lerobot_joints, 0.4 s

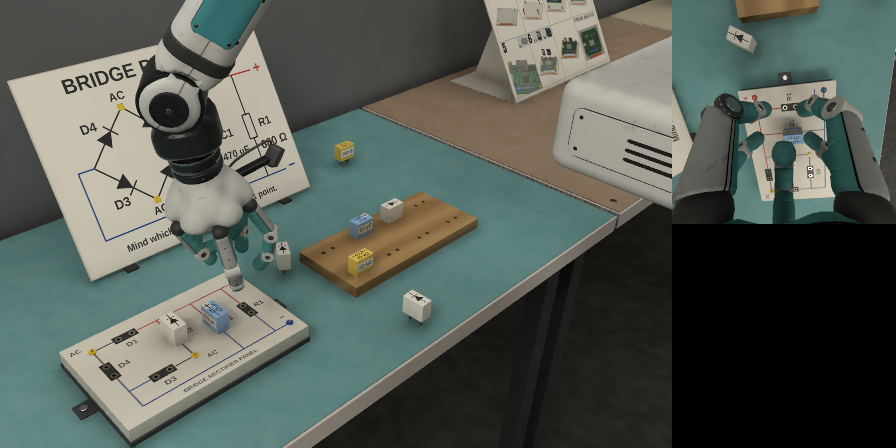R joints -39 62 84 -14 42 -70, 520 326 102, 0 -20 -98, -50 85 -18, 45, tips 0 -37 146, 35 -11 147, 20 28 147, 12 -17 93, -33 -11 147. Torso joints 863. Camera -124 735 632, 62 -58 -53, -67 -74 1
{"j1.pos": -39.3, "j2.pos": 62.0, "j3.pos": 83.5, "j4.pos": -13.7, "j5.pos": 42.5, "j6.pos": -70.0, "grip.pos": 29, "thumb_x.pos": 0.0, "thumb_y.pos": -36.8, "thumb_z.pos": 146.3, "index_x.pos": 35.0, "index_y.pos": -11.3, "index_z.pos": 147.0, "middle_x.pos": 20.4, "middle_y.pos": 27.7, "middle_z.pos": 146.5, "ring_x.pos": 12.3, "ring_y.pos": -17.0, "ring_z.pos": 93.0, "little_x.pos": -33.0, "little_y.pos": -10.6, "little_z.pos": 147.1, "t1.pos": 862.6}

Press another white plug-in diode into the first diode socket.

{"j1.pos": -26.3, "j2.pos": 57.3, "j3.pos": 92.4, "j4.pos": -4.3, "j5.pos": 32.9, "j6.pos": -74.0, "grip.pos": 29, "thumb_x.pos": 0.0, "thumb_y.pos": -36.0, "thumb_z.pos": 146.4, "index_x.pos": 35.6, "index_y.pos": -11.1, "index_z.pos": 147.0, "middle_x.pos": 20.6, "middle_y.pos": 27.9, "middle_z.pos": 146.6, "ring_x.pos": 12.4, "ring_y.pos": -17.1, "ring_z.pos": 93.0, "little_x.pos": -33.1, "little_y.pos": -10.8, "little_z.pos": 147.0, "t1.pos": 862.5}
